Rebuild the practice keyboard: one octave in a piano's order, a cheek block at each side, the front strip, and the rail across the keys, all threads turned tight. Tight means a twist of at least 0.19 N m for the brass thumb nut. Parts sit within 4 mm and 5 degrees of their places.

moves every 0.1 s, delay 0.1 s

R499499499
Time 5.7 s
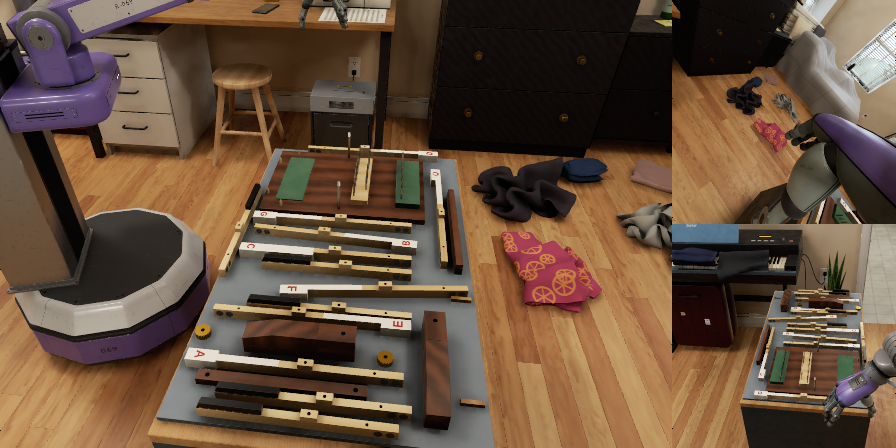C538 R491598603500600500598500521093t515490622i521603619m504605623r487605619l472601598e441554589

Rm500499500
Ri498500500m500485501r500493502l500498501
Ri496500500m500461494r500464501l501481507
Ri495500500m501443477r501442485l504457503
Rm502450466r503440464l509440482
Rm502472471r504463462l509453467
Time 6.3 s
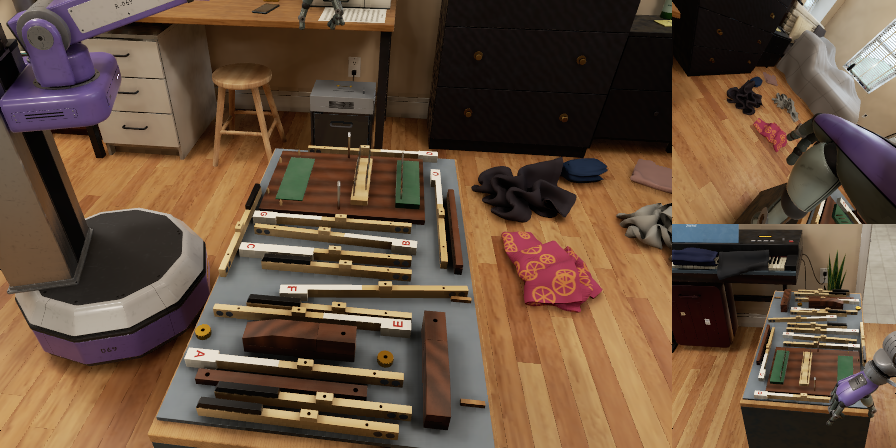C538 R491598603500600500598500521074t515490622i517603619m505555610r487557614l474569605e441554589

Rm501490484r503485473
Rm501497494r501496488l502495487
Rr500499495l502498494
R501500495500502500500t500504500i499497501m500499499r500499497
R503502487500504500500t500508500i499494502
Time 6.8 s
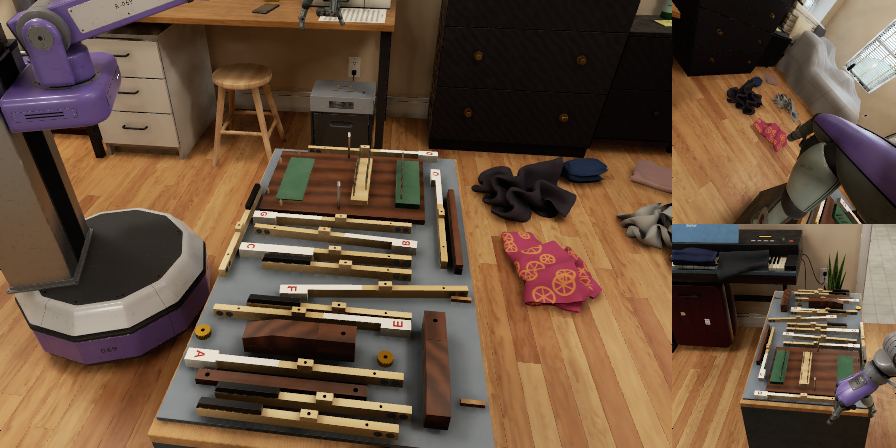C538 R491598603500600500598500521065t515490622i516603619m506537587r491532580l481533572e441554589

R506505474500508500500t500510500i500491503r500500499
R508508460500513500500t500510500i500490503
R510510447500517500500t500511500i500490502
R510512438500520499500t500511500i500490502
R508514432500522499500t500510500i500489501
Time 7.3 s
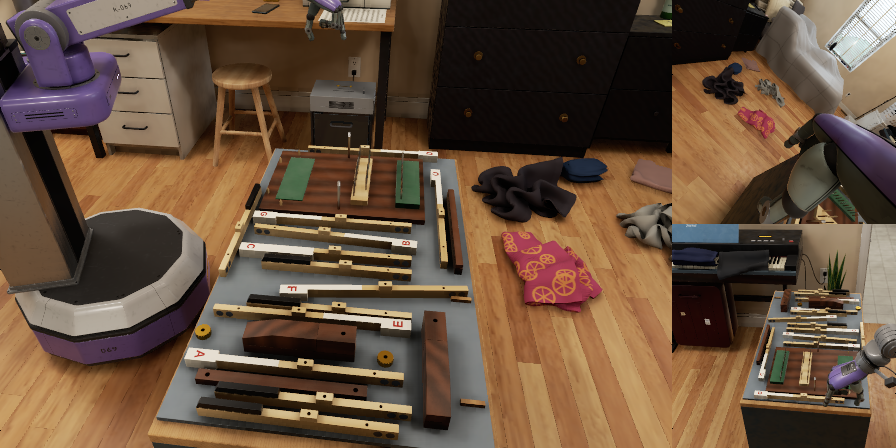C538 R495602584500600500600500499042t515506622i515589622m506536587r491531579l482532571e443557579

R505514431499522500500t500507500i500489501
R502513430499522500500t500506500i500489500
R499513431499522500500t500504500i500490500
R495514431499522500500t500505500
R492514430499522500500t500507500
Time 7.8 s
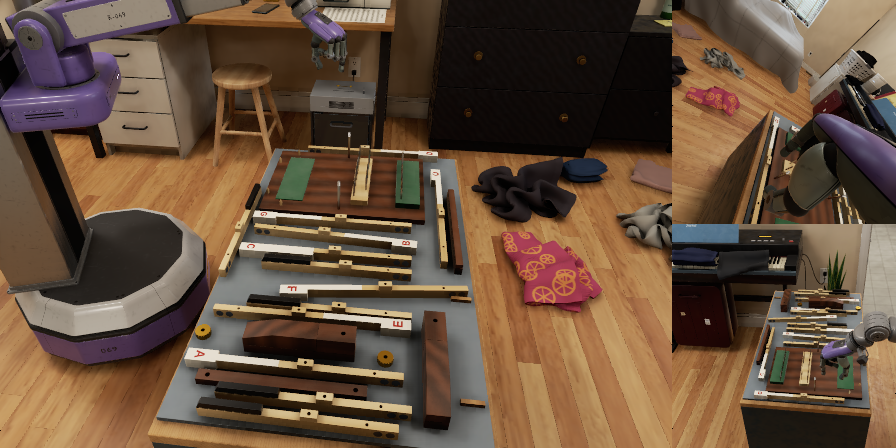C538 R497610548500600501592501461023t515516622i516572623m506536587r491531579l482532571e445563559

R488514430499523500500t500504500
R486514432499523500500t501507498i501487498m500500498r500499498l501500499
R482514433499523500500t500500499i499500500m500501500r500500499l501500500
R479514434499522500500t499502500m500500501
R476514435499522500500t499501501m500500501l500500501
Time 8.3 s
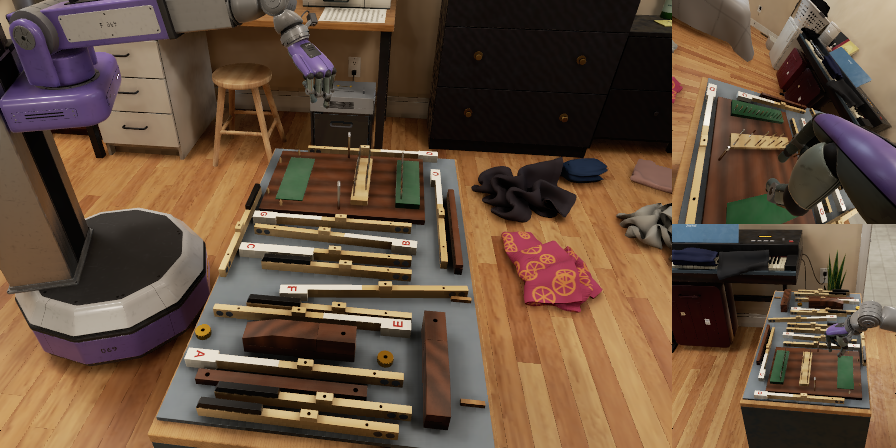C538 R490617513500600501569501428013t516523621i515566623m506537586r491531578l482532570e444570538

R473514436499523500500i500502500
R470515438499523501500
R467515439499523501500
R464514441499523500500
R460514442499524500500
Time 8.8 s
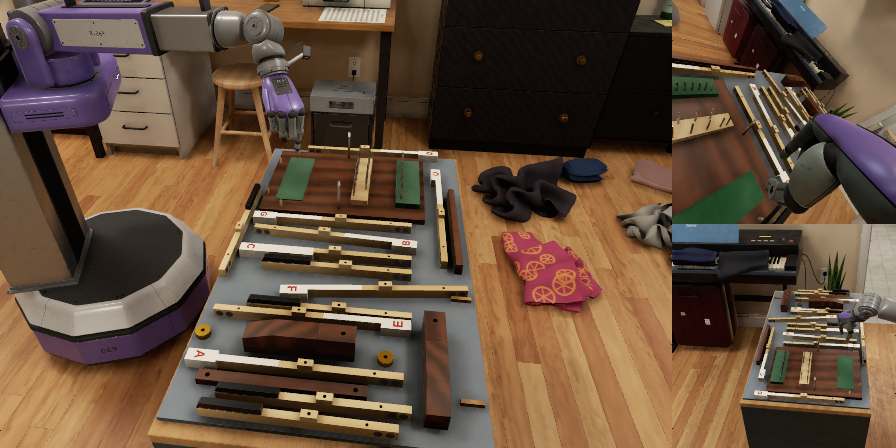C538 R475625480500600501535501406013t515525622i515570623m506536587r491531578l481532571e439577516

R459515446499523501500
R458515449499522501500
R461518455499520501500
R467522465500517500500
R478525477500512500500
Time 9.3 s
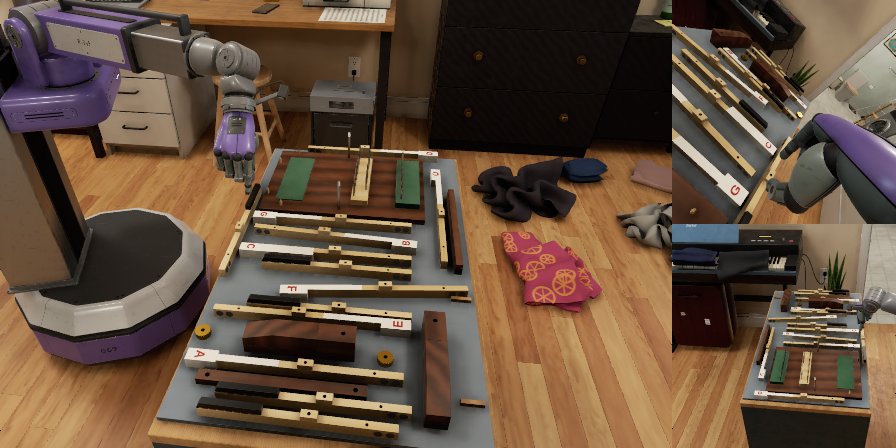C538 R455634454500600500497500400013t515525622i515570623m506536587r491531578l481532571e431584496

R487526488499506501500
R494521495499503501500
R497515498
R500508500
R500503501
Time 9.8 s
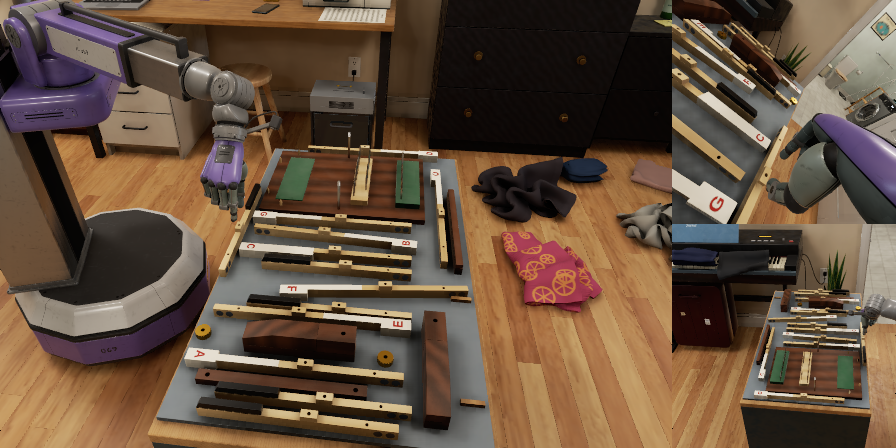C538 R449645448500600500487500401013t515525622i515570623m506536587r491531578l481532571e428594491

R500500501
hold
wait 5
R499505501
R499511501
R499512501
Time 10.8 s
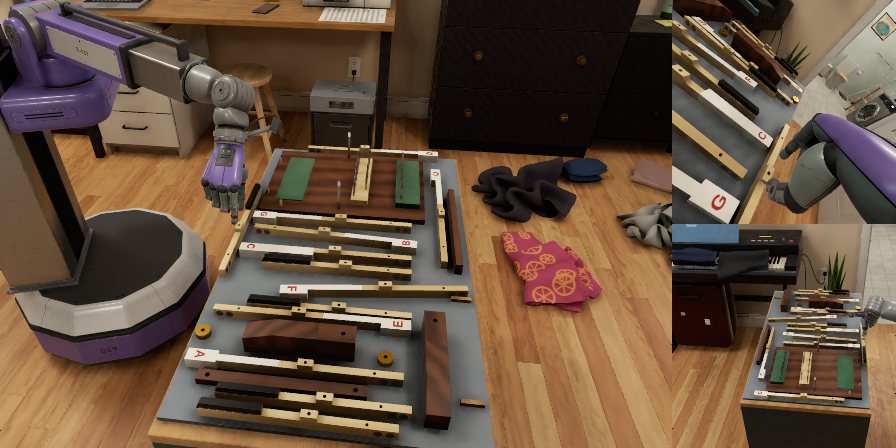C538 R449648449500600500488500401013t515525622i515570623m506536587r491531578l481532571e429595491

R500511501
R500510501
R500508500
R499506500
R499505500
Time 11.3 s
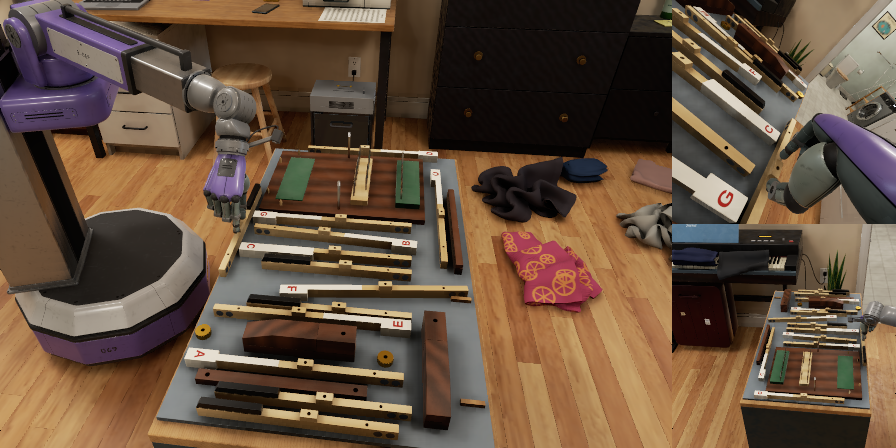C538 R450653449500600500488500401013t515525622i515570623m506536587r491531578l481532571e429600491

hold
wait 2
R500500500t500504500i500497500
R500501500t500505500i500496500
Rt500505500i500495500
Rt500505500i500498500
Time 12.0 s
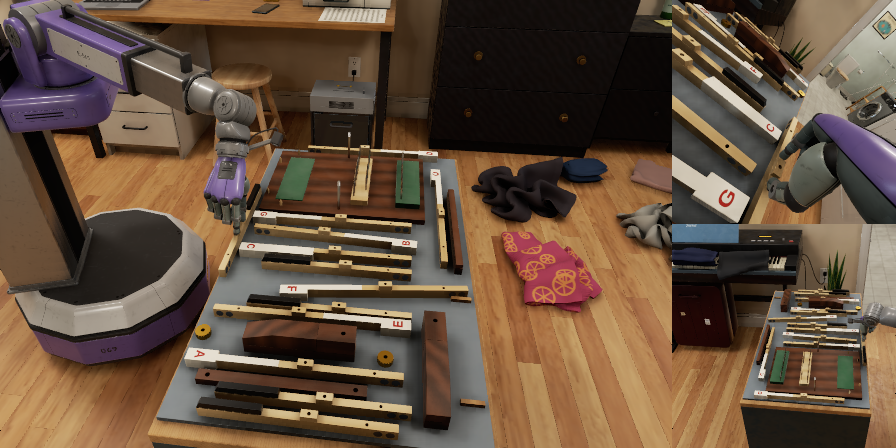C538 R450654449500600500488500401011t515526622i515568623m506536587r491531578l481532571e429601491

Rt501503499i501496500
Rt502510497i502488498m500499497r500499497l501500498
Rt502517493i503480495m500498496r500499496l502499496
Rt502519493i503478494m500498496r500499496
Rt502520493i503478494m500498496r500499496l502500496
Rm500498496r500499496l502500496
